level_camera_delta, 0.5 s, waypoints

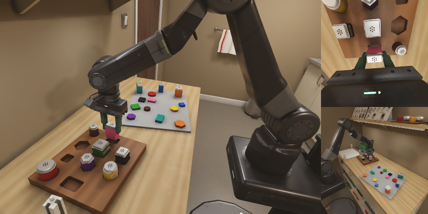R -149 408 530, 0 100 0, -94 0 34, 45. Camera 497, 4 50 87, 100 -8 0

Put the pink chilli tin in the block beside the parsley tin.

R500533500500500500489
